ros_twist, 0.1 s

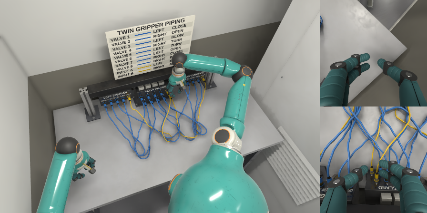R 423 -416 180, -1 -1 -100, 53 85 -1, 22, tips 0 -20 146, 12 19 147, -12 19 147. L 504 175 202, 1 0 -100, 0 100 0, 15, tips 0 17 146, 12 -16 146, -12 -15 147. Base. Camera 86 278 1128, 31 -49 -82, -83 -56 2

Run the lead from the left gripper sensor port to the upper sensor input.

right_twist: {linear: {x: -0.184, y: 0.066, z: 0.063}, angular: {x: 0.03, y: -0.01, z: 0.31}}
right_gripper: {position: 0.031}
right_thumb: {thumb_x: 0.000, thumb_y: -0.025, thumb_z: 0.000}
right_index: {index_x: 0.000, index_y: 0.025, index_z: 0.000}
right_middle: {middle_x: 0.000, middle_y: 0.028, middle_z: 0.000}
left_twist: {linear: {x: 0.000, y: 0.000, z: 0.000}, angular: {x: 0.00, y: 0.00, z: 0.00}}
left_gripper: {position: 0.015}
left_thumb: {thumb_x: 0.000, thumb_y: 0.000, thumb_z: 0.000}
left_index: {index_x: 0.000, index_y: 0.000, index_z: 0.000}
left_middle: {middle_x: 0.000, middle_y: 0.000, middle_z: 0.000}
cmd_vel: {linear: {x: 0.000, y: 0.000}, angular: {z: 0.00}}
